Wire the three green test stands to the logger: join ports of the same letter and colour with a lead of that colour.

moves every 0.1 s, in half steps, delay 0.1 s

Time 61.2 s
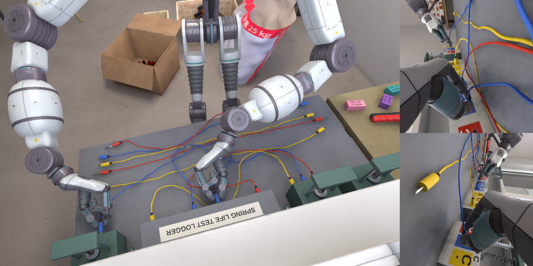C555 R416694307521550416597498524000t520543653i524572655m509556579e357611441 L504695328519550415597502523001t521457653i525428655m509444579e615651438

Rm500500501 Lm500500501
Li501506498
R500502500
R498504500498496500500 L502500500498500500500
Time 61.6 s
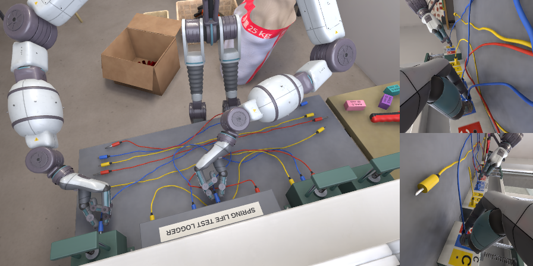C555 R416694307521550416597498523001t521543653i524572656m509556579e357611441 L504695328519550415597502523001t521457653i524428655m509444579e615651438

R496512499494492499500 L502500500496502499500
R496514499494492499500 L500502500494504499500
R498508498 L500502498494506499500
R500500492 L501500496
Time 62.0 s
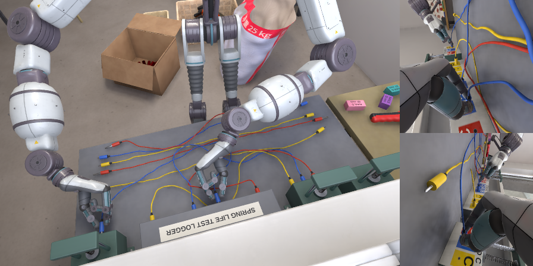C555 R415696307525548416596498528001t522543653i524572656m509556579e359613441 L504695328518548414598502522001t521458653i524428655m509444580e616652439

R503500488 L504500493498502500500
R505500489t500507498 L502500492
R503500488 L502500490
R501500488 L502500492
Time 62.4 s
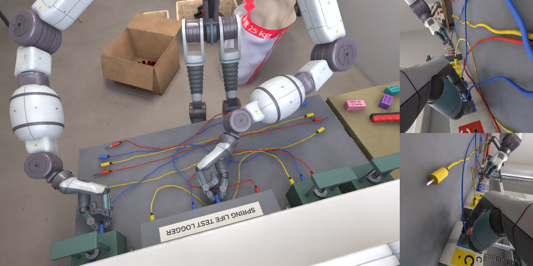C555 R416696305526547416596498528001t521543653i524572656m509556579e360614439 L505695327517546413598502520001t521458653i524428655m509444580e616651439

R502500490 L501500494
R502498492t501508498i502491497 L501500496
Rt501509498i502490497
Rt501511497i502488496
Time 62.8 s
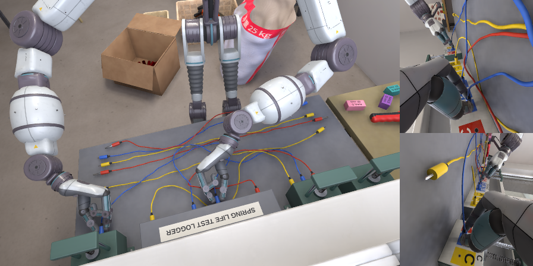C555 R416696304525547416596498528000t521543653i524572655m509556579e361614438 L505695325517546413598502520001t522458653i524428655m509444580e616651438

Rt501512497i501487496m500500499
Rt501514496i502486495
Rt502522493i503478492m500499500 L503502497t501489497i501509497m500501501
R503502495t504530488i506470487m500500501 L503502495t502485495i502513495
